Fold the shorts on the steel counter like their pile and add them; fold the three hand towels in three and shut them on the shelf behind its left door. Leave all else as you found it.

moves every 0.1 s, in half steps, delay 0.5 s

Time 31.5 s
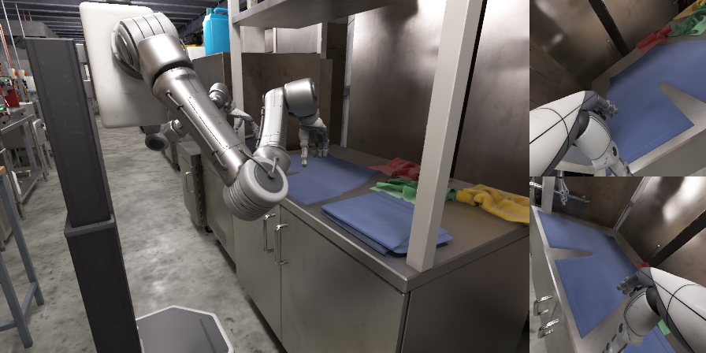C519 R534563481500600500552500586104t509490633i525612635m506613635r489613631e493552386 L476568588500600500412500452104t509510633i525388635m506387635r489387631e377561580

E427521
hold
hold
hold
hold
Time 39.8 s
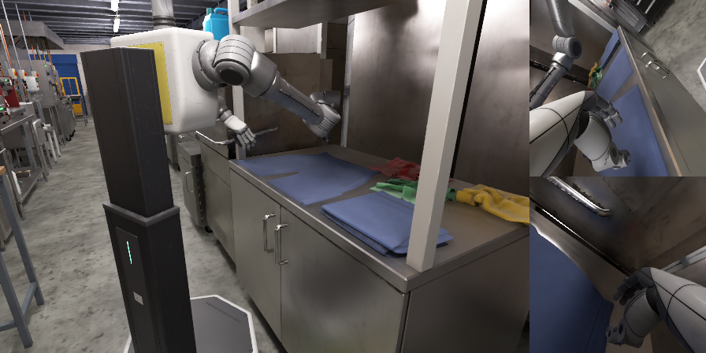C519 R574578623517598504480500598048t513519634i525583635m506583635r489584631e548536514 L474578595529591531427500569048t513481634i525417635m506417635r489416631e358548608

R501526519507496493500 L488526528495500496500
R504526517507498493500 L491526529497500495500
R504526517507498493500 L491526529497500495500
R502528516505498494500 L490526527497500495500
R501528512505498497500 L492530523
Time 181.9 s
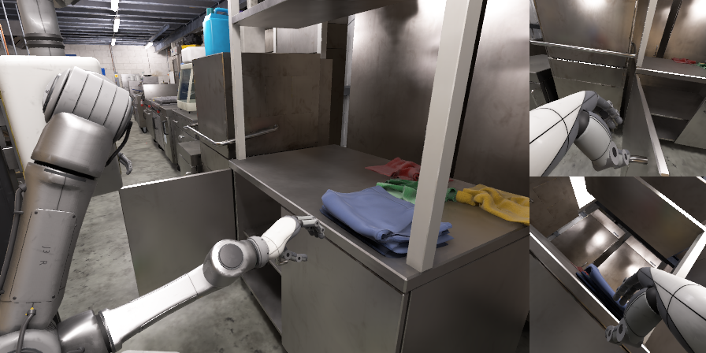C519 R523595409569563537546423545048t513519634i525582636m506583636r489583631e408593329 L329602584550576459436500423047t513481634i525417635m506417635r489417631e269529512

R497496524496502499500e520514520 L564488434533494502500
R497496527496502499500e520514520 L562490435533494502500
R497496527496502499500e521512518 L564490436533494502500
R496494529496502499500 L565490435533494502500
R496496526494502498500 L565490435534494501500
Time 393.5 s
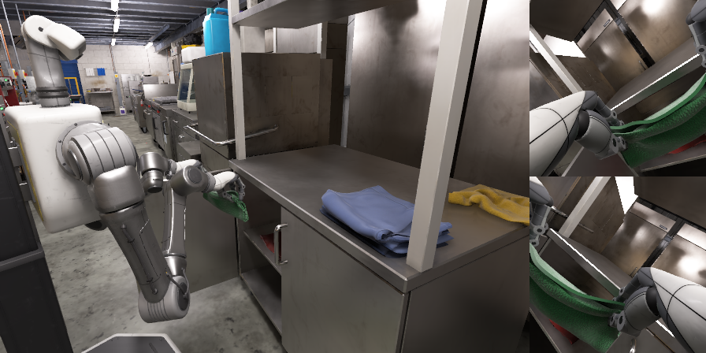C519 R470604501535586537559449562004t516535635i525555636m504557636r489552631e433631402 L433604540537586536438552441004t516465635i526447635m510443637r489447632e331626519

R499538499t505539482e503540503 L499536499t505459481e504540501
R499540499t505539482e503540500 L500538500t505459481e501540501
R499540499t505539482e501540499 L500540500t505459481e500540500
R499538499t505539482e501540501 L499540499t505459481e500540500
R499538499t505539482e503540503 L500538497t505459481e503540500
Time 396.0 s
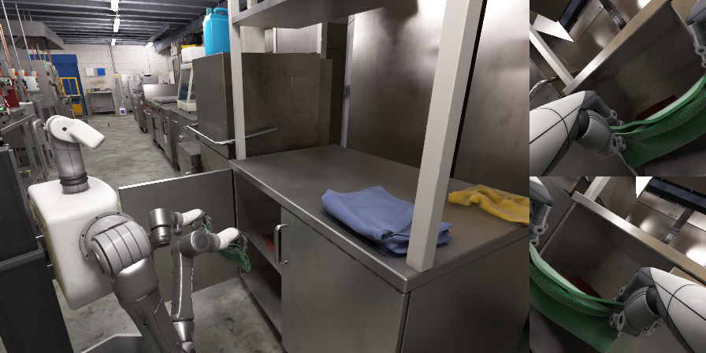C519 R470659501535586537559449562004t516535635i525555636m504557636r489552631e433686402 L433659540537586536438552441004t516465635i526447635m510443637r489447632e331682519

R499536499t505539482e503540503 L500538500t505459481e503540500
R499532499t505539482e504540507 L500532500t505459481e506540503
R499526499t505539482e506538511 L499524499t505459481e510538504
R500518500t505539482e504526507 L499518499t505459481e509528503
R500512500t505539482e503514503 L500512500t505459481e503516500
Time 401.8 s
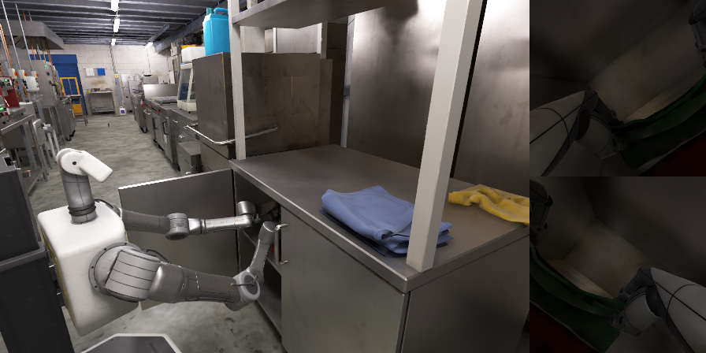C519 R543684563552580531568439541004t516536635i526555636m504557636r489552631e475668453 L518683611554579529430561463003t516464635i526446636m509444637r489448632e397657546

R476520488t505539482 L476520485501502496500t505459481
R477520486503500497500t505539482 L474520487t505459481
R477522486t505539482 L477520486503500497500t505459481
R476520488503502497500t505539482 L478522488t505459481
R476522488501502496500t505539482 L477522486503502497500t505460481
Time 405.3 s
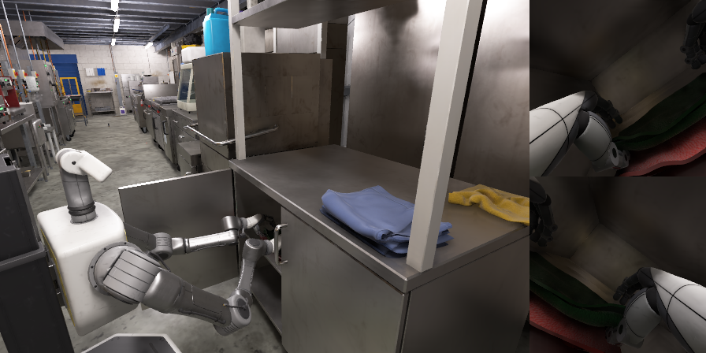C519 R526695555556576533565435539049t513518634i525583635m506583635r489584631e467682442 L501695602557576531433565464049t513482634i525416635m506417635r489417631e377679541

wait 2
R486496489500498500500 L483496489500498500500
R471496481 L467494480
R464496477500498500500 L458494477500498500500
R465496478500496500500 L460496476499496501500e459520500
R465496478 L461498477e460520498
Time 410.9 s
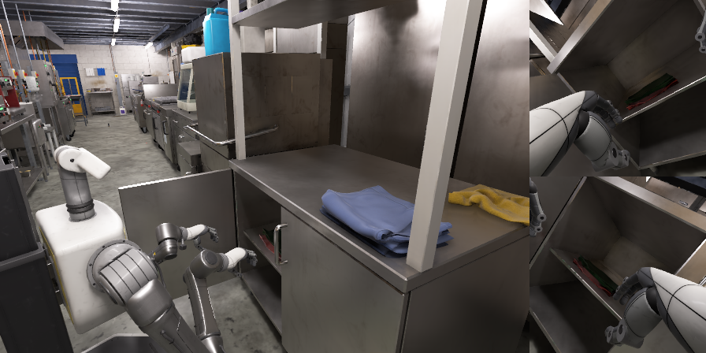C519 R474683505532588534561453564049t513519634i525583635m506583635r489584631e459696399 L432682550533588533436547439049t513482634i525416635m506417635r489417631e329703514

R500450500e502458504 L499450499e504458501
R499454499e501458501 L499454499e501458501
R499456499e500458500 L500456500e500458500
R499456499e499458499 L500458500e500458500
R499458499e500458500 L499458499e499458501
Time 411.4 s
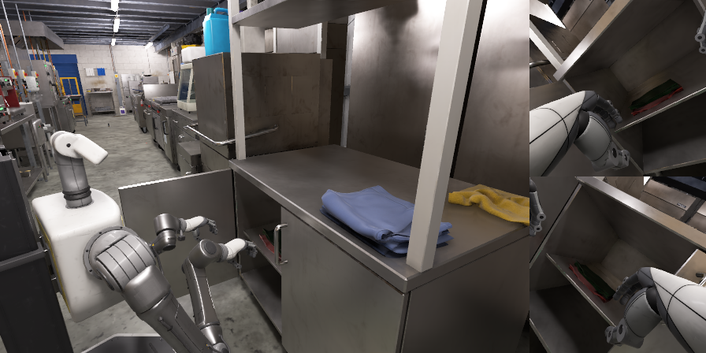C519 R474672505532588534561453564049t513519634i525583635m506583635r489584631e459686399 L431671550533588533436547439049t513482634i525416635m506417635r489417631e330692514

R499456499e503458500 L499456499e499458501
R500454500e501458501 L499454499e501458501
R500458500e500458500 L499456499e500458500
R499456499e500458500 L499456499e500458500
R499456499e501458499 L500458500e500458500
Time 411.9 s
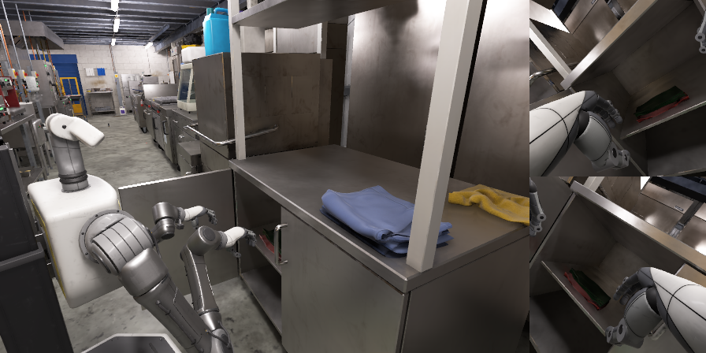C519 R475659505532588534561453564049t513519634i525583635m506583635r489584631e459675400 L432659550533588533436547439049t513482634i525416635m506417635r489417631e331681514

R499458499e501458499 L500460500e499458499
R500456500e500458500 L499456499e500458500
R499456499e500458500 L499456499e500458500
R499458499e501458499 L499458499e500458500
R499456499e500458500 L499456499e501458501
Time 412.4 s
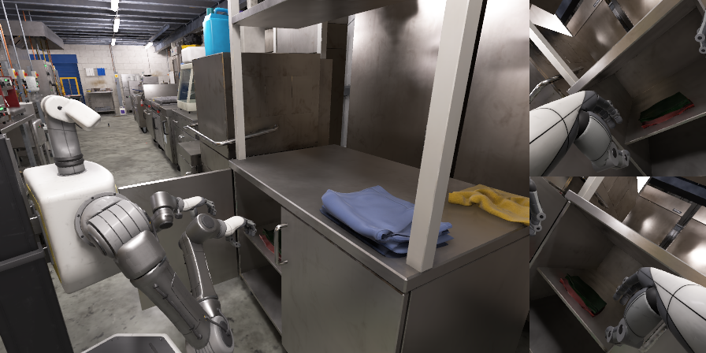C519 R475648505532588534561453564049t513519634i525583635m506583635r489584631e459663400 L431647550533588533436547439049t513482634i525416635m506417635r489417631e330669514

R499456499e500458500 L499454499e501458501
R499458499e500458500 L499458499e500458500
R500460500e500458497 L499460499e499458499
R500456500e500456500 L500456500e501456501
R499454499e501456501 L500452500e503456503
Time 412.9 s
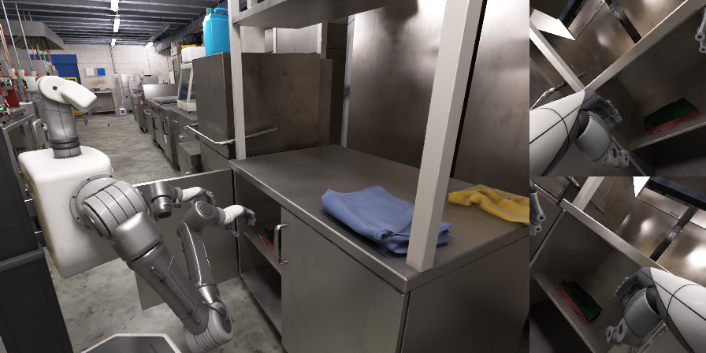C519 R475636505532588534561453564049t513519634i525583635m506583635r489584631e459652400 L432636550533588533436547439049t513482634i525416635m506417635r489417631e330658514

R499454499e500456500 L499454499e501456501
R499456499e500456500 L499456499e500458500
R499456499e500458500 L499456499e500458500
R499454499e501458501 L499456499e501458501
R499454499e501458501 L499456499e501458501
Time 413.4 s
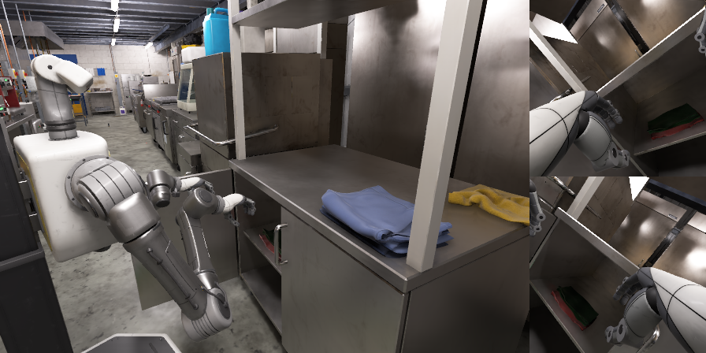C519 R475625505532588534561453564049t513519634i525583635m506583635r489584631e459640400 L432625550533588533436547439049t513482634i525416635m506417635r489417631e330647514

R499456499e500458500 L499456499e501458501
R499458499e501458499 L499458499e500458500
R499458499e501458499 L499456499e500458500
R499456499e500458500 L499456499e501458501
R499458499e500458500 L499456499e501458501
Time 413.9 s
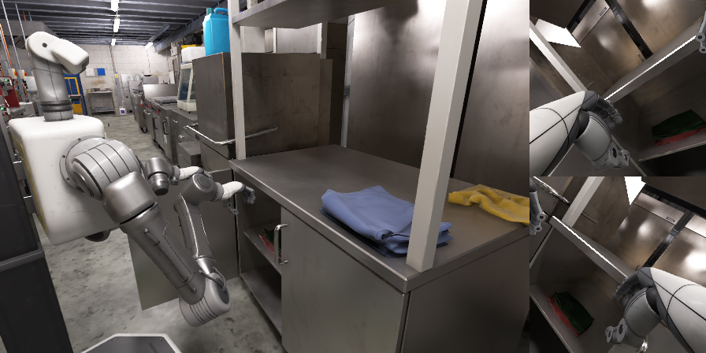C519 R475613505532588534561453564049t513519634i525583635m506583635r489584631e459629400 L432613550533588533436547439049t513482634i525416635m506417635r489417631e330635514

R499458499e500458500 L499458499e500458500
R499456499e501458501 L499456499e501458501
R499456499e501458501 L499458499e501458501
R499460499e501458499 L499460499e499458501
R499464499e498460496 L499464499e496458499
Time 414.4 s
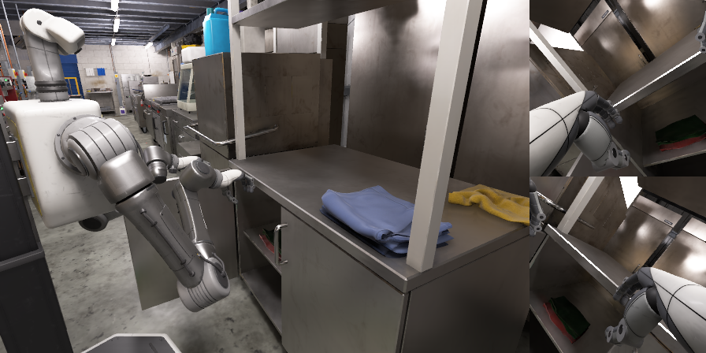C519 R475602505532588534561453564049t513519634i525583635m506583635r489584631e459617400 L431602550533588533436547439049t513482634i525416635m506417635r489417631e330624514

R499468499e497460492 L499468499e493460496
R499476499e498470496 L499474499e494470497
R499484499e501482499 L499482499e500482500
R500490500e501492501 L500490500e501492501
hold
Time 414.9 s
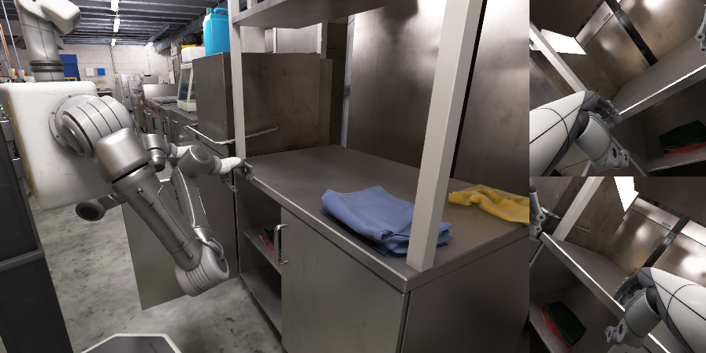C519 R475591505532588534561453564049t513519634i525583635m506583635r489584631e459606400 L431591550533588533436547439049t513482634i525416635m506417635r489417631e330612514

R499496499
hold
hold
hold
R499496499 L499494499
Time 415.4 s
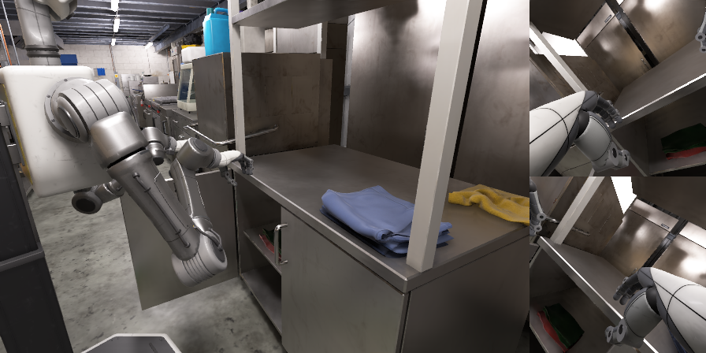C519 R475585505532588534561453564049t513519634i525583635m506583635r489584631e459599399 L432585550533588533436547439049t513482634i525416635m506417635r489417631e329605513

R499486499e501488501 L499486499e501488501
R499472499e501472501 L499472499e500472500
R499458499e501460501 L499458499e501460501
R499448499e503456506 L497448497e507456504
R499446499e503456508 L499446499e509456505
R499452499e502458504 L499452499e504458504
R499458499e500458500 L499458499e501458501
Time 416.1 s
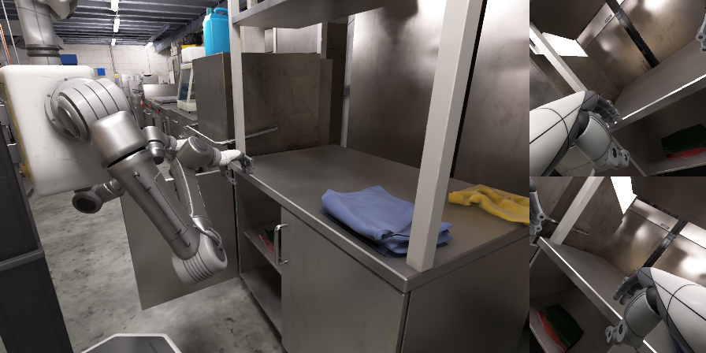C519 R475584505532588534561453564049t513519634i525583635m506583635r489584631e459598399 L432584550533588533436547439049t513482634i525416635m506417635r489417631e329605514

R499458499e500458500 L499458499e500458500
R499456499e500458500 L499456499e500458500
R499456499e501456501 L499456499e500458500
R499456499e503458500 L499458499e500458500
R499462499e500458497 L499462499e497458500
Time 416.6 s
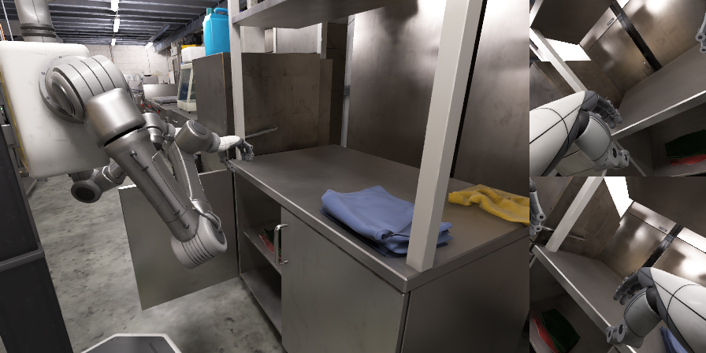C519 R475572505532588534561453564049t513519634i525583635m506583635r489584631e459587400 L432571550534588533436547439049t513482634i525416635m506417635r489417631e330593514

R499474499e497466492 L499474499e491464497
Re498482493
hold
hold
hold
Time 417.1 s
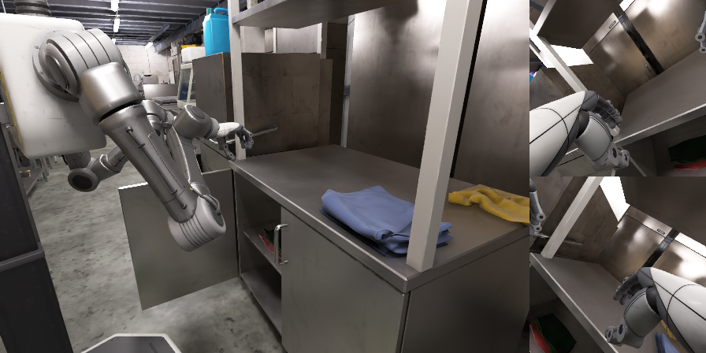C519 R475560505532588534561453564049t513519634i525583635m506583635r489584631e459576400 L432560550533588533436547439049t513482634i525416635m506417635r489417631e330582514

hold
B501500499
B506497494
R499498499 B514493486
R504500498500500500500 B522490476
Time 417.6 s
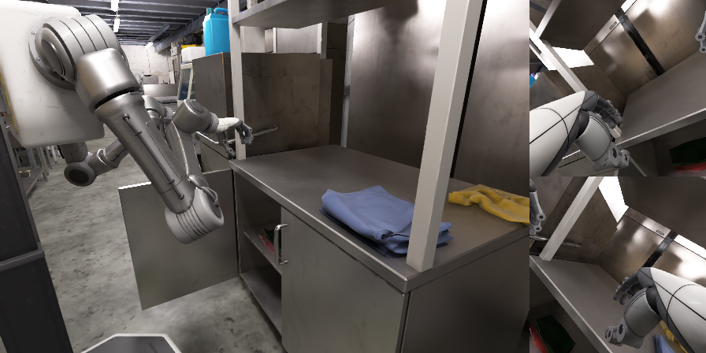C519 R475558505532588534561453564049t513519634i525583635m506583635r489584631e459571399 L432557550533588533436547439049t513482634i525416635m506417635r489417631e329577513

B531486467
B538482460
B544478454
B549475447
B554473442
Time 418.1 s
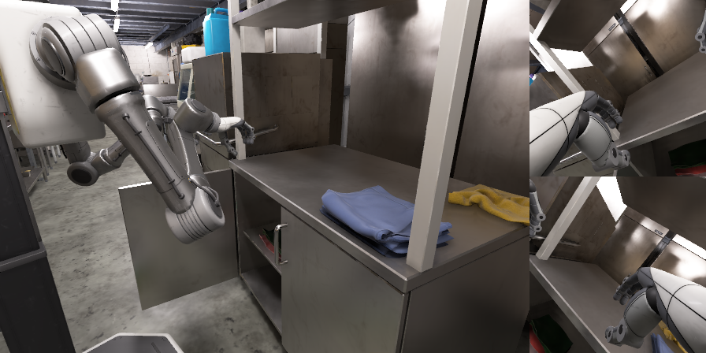C519 R478557504533588533562453563049t513519634i525583635m506583635r489584631e461571398 L436557550535588532435547441049t513482634i525416635m506417635r489417631e334577515

B557472439
L500498496 B558471438
B558470438
B557471439
B554472441
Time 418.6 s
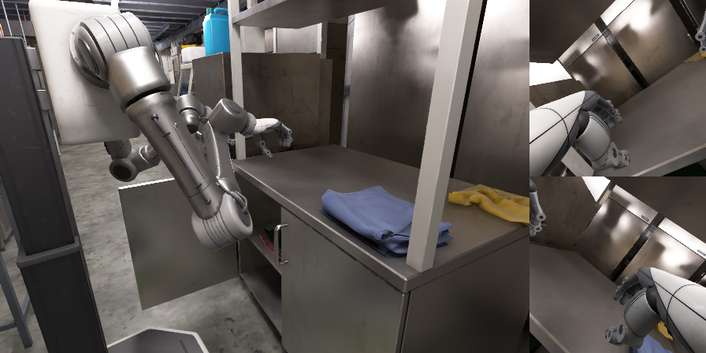C519 R512557491538588528571453552049t513519634i525583635m506583635r489584631e477571388 L477557543539588526426547451049t513482634i525416635m506417635r489417631e370577524

B552474445
R496498499 B546477451
B540481457
B533484464
B526488473
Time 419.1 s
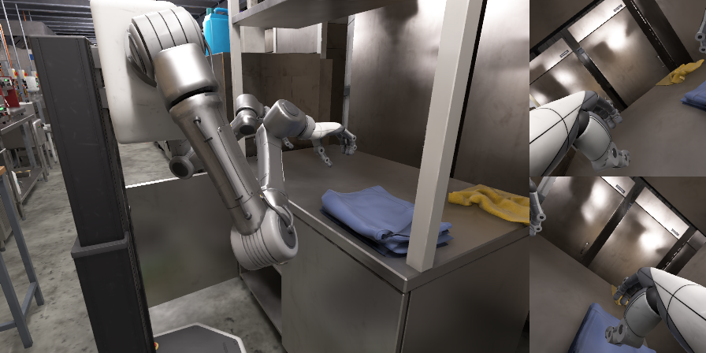C519 R556558462543588518581453535049t513519634i525583635m506583635r489584631e498571371 L534557520544588517417547470049t513482634i525416635m506417635r489417631e425577527

B518492482
B508496491
hold
hold
hold
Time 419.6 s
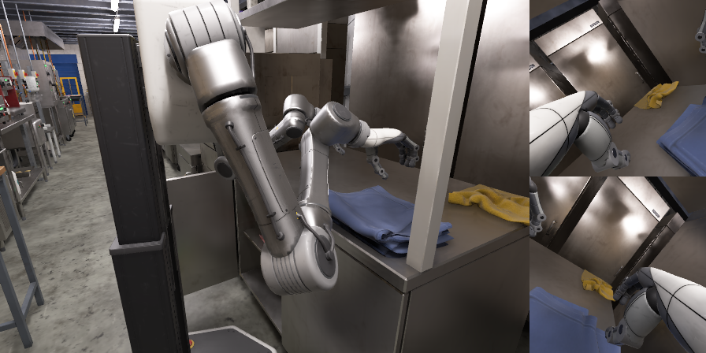C519 R584558433545588511586453520049t513519634i525583635m506583635r489584631e511571354 L573557495546588509413547485049t513482634i525416635m506417635r489417631e467577521

hold
hold
hold
hold
R488498498 L529504496497492504500
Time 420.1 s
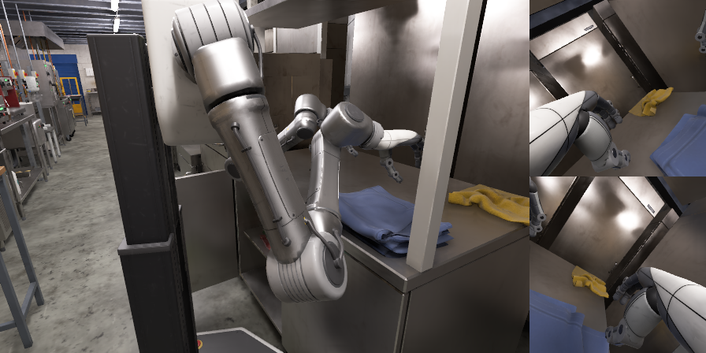C519 R588557427546588509587453517049t513519634i525583635m506583635r489584631e513571350 L579557489546588507413547488049t513482634i525416635m506417635r489417631e475577519

R484502496 L562510492497486508500t500499500r500501500
R485504494 L576514488497484510500t500494500i499503500m500501500e583488471
R483502494 L576514488497482510500t500499500i500501500e588476494
R480502495 L574512490497482510500t500498500i500501500e589470500
R480502495 L574510492497482510500t500501500e589466502
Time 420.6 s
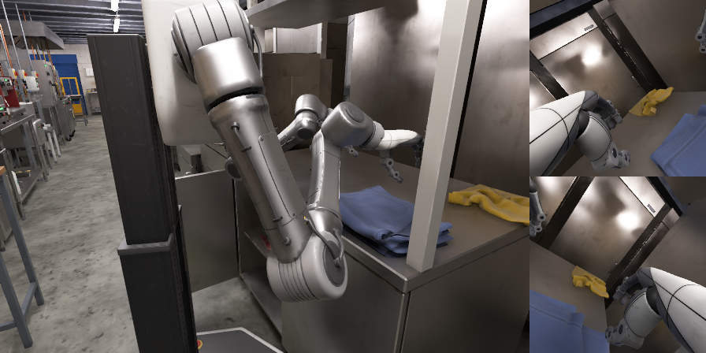C519 R589557427546588509587453517049t513519634i525583635m506583635r489584631e514571350 L580557489546588507413547488049t513482634i525416635m506417635r489417631e475577519

R480502495 L574512490497484510500e585462500
R480502495 L574512490497484510500e583458499
R480502495 L574512490497484510500e579456495
R480502495 L574512492495482507500e579450495
R482502496 L574512492495482507500e576448490
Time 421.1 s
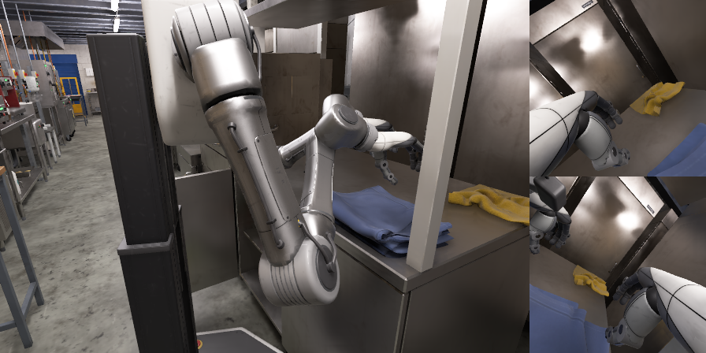C519 R585558426546588509587453517049t513519634i525583635m506583635r489584631e510572349 L599561487537592510412538473045t514479634i525418635m506418635r489418631e496573514

R482502496 L572514490497484510500e575444486
R486502496 L569522485495488509500e565448483
L563532482495492507500e555450485
L559538482495494505500e546458474
R498498502 L557540482493494505500e542462459
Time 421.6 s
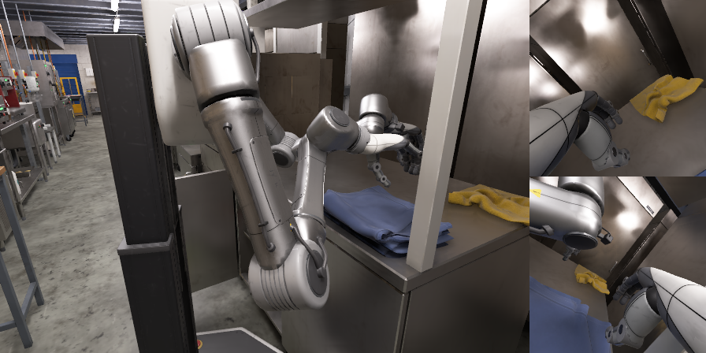C519 R580559425546588509587453517049t513519634i525583635m506583635r489584631e506573347 L619566484526596512414529458045t514479634i525418635m506418635r489418631e518562513

L557542480493494505500e542464445
L557542480495494505500e543456437
L560542478493494505500e544448427
L553536479493494505500e543440421
L530522488
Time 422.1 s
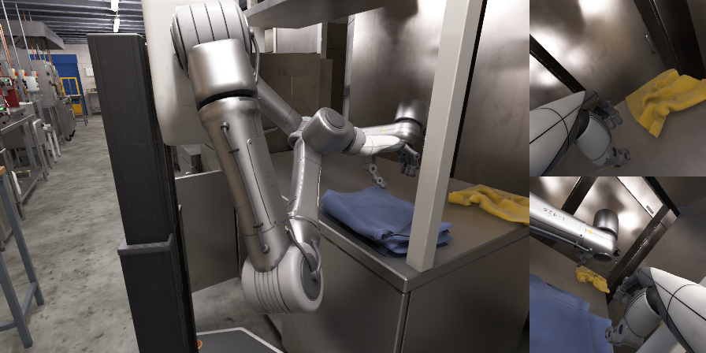C519 R578560424546588509587453517049t513519634i525583635m506583635r489584631e504573346 L637573480516598511417520447045t514479634i525418635m506418635r489418631e534548508

hold
hold
L495498503
L498498502500500500500
hold
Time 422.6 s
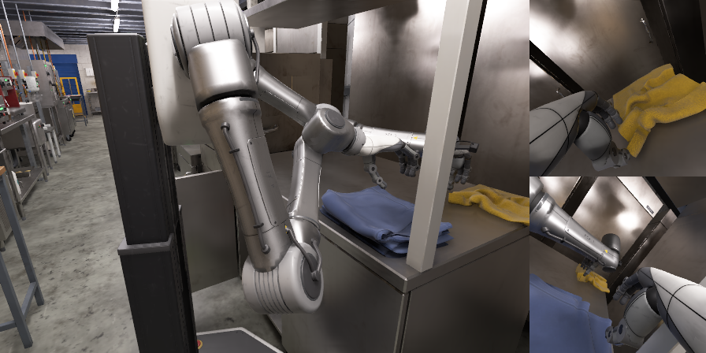C519 R578560424546588509587453517049t513519634i525583635m506583635r489584631e504573346 L653585474508599507420510441045t514479634i525418635m506418635r489418631e546535490

hold
hold
L496498501
L495498503
R495498503 L494498503
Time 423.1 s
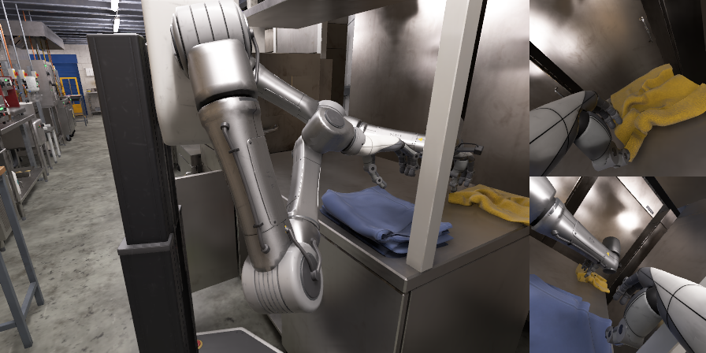C519 R577560424546588509587453517049t513519634i525583635m506583635r489584631e504573346 L655586474508599506420510441045t514479634i525418635m506418635r489418631e546534488

hold
hold
hold
L496506499
L494516499
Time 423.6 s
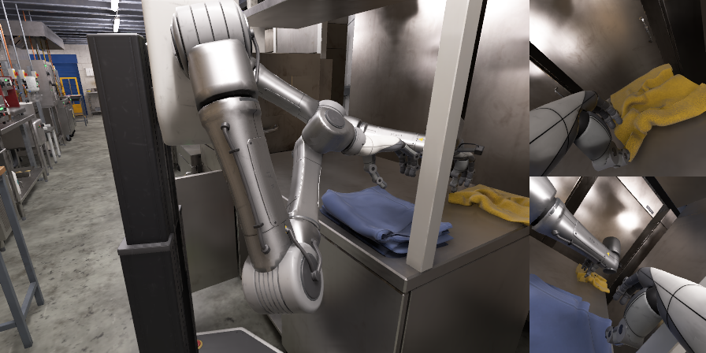C519 R578560424546588509587453517049t513519634i525583635m506583635r489584631e504573346 L655586474508599506420510441045t514479634i525418635m506418635r489418631e546534488

L494520501
L494520503
L494520501
L494520501
L494520501
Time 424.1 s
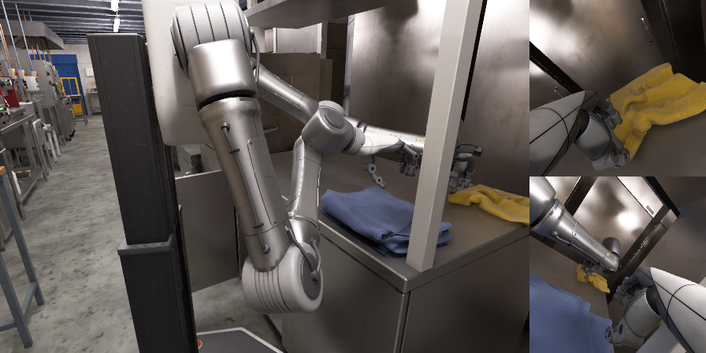C519 R577560424546588509587453517049t513519634i525583635m506583635r489584631e504573347 L654588474508599506420510441045t514479634i525418635m506418635r489418631e546534488

L494518501
L494510501
hold
L496498501
hold
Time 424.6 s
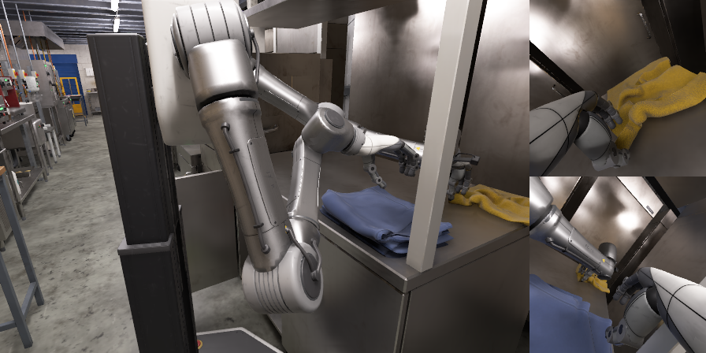C519 R577560424546588509587453517049t513519634i525583635m506583635r489584631e504573347 L653594474508599506420510441045t514479634i525418635m506418635r489418631e545536486

Lt500499500i500501500m500501500r500501500
Lt501496500i500504500m500504500r500505500
hold
Lt501496500i500504500m500504500r500505500
Lt500497500i500504500m500504500r500505500
Lt500497500i500504500m500504500r500505500
Lt500497500i500504500m500504500r500505500
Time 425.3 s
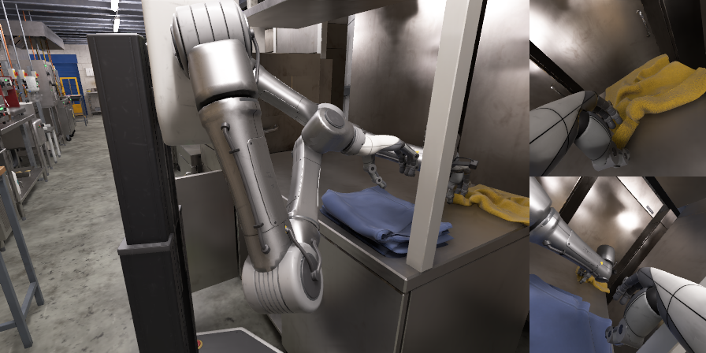C519 R577560424546588509587453517049t513519634i525583635m506583635r489584631e504573347 L653596474508599506420510441044t514479634i525419635m506419635r489418631e545536486

Lt500497500i500504500m500504500r500505500
Lt501497500i500504500m500504500r500505500
Lt501497500i500504500m500504500r500505500
Lt501497500i500504500m500504500r500505500
Lt501496500i500504500m500504500r500505500
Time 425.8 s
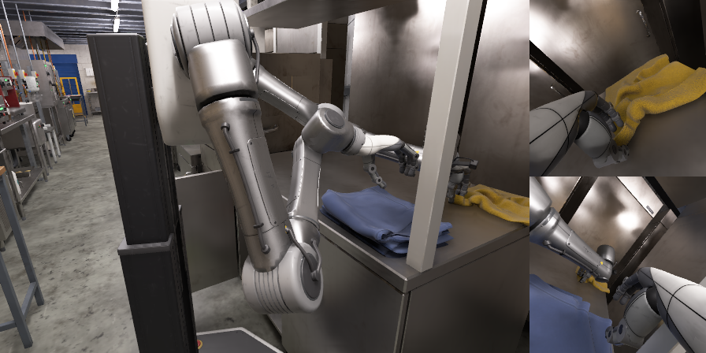C519 R577560424546588509587453517049t513519634i525583635m506583635r489584631e504573347 L653596474508599506420510441032t515473634i525426635m506426635r489427631e545536486

Li500504500m501504500r500505500
Lt501496500i500504500m501504500r500505500
Li500504500m500504500r500505500
Lt501496500i500504500m500504500r500505500
Lt501497500i500504500m500504500r500505500
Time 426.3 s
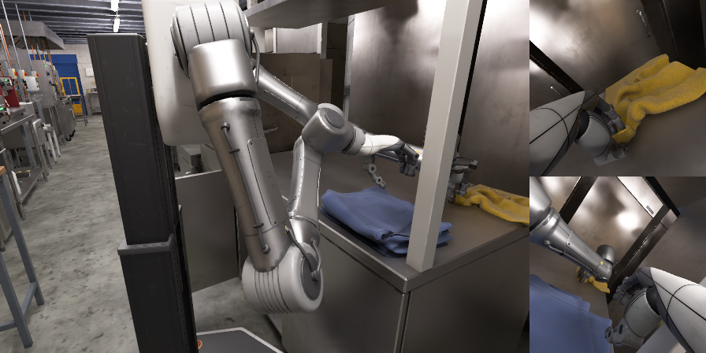C519 R577560424546588509587453517049t513519634i525583635m506583635r489584631e504573347 L653596474508599506420510441021t515469634i525432635m506432635r489435631e545536486

Lt501496500i500504500m500504500r500505500
Li500505500m500504500r500505500
Lt501496500i500505500m500504500
Li500505500m500505500
Lt501496500i500505499m500505500
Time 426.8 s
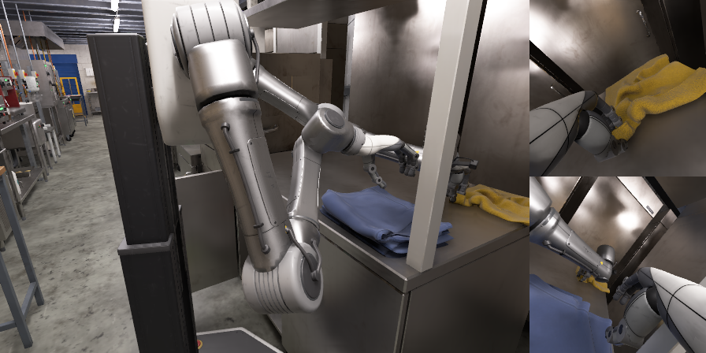C519 R577560424546588509587453517049t513519634i525583635m506583635r489584631e504573347 L653596474508599506420510441009t516463634i525438635m507439635r489443631e545536486

Lt501495500i499505499m500505500
Lt500497499i499502499m500501499
Lt502484495i497510497m499506497
Lt504471488i495517493m499510495
Lt505462482i494522490m499513494
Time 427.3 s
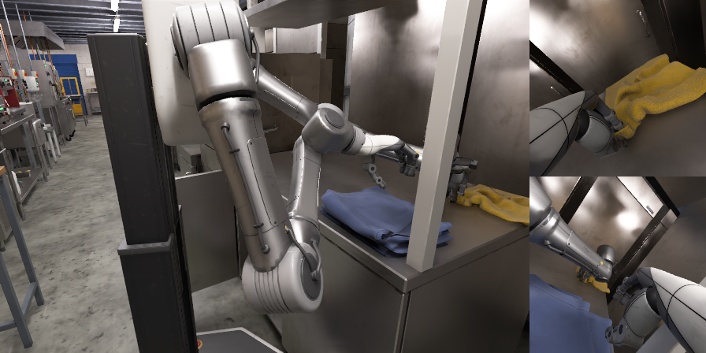C519 R577560424546588509587453517049t513519634i525583635m506583635r489584631e504573347 L653596474508599506420510441000t517461635i526444636m507444636r489449631e545536486

Lt505463482
Lt505463482i491517491
Lt505464482i493519490m496513493
Lt505464482
Lt505464482
Lt505464482
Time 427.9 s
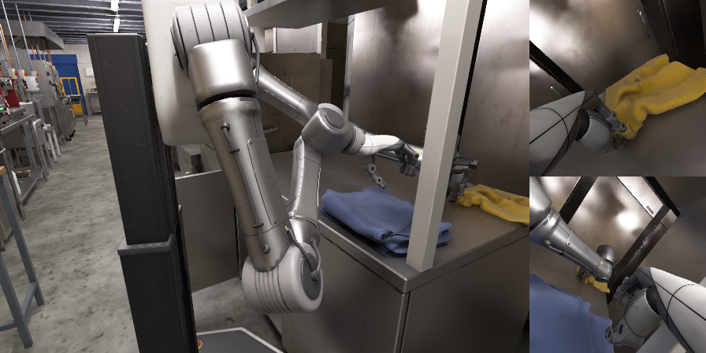C519 R577560424546588509587453517049t513519634i525583635m506583635r489584631e504573347 L653596474508599506420510441000t517459635i528449635m508446636r489449631e545536486

Lt505464482i493521490
Lt505464482
Lt505464482
Lt505464482
Lt505464482
Lt505464482
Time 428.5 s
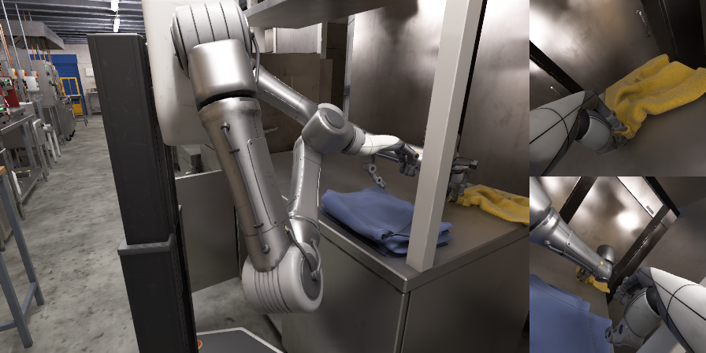C519 R577560424546588509587453517049t513519634i525583635m506583635r489584631e504573347 L653596474508599506420510441000t517457634i526447635m509445636r489449631e545536486

Lt505464482
Lt505464482
Lt505464482
Lt505464482
Lt505464482
Lt505464482
Lt505464482
Lt505464482
L494496503t505464482
L480490515498504500500t505464482
L466482528498506502500t505464482
L458478539497508504500t505464482
L458478539497508504500t505464482
L462486541497508504500t505464482
L467492546500508502500t505464482e476520555
L471498550500506502500t505464482e478514556
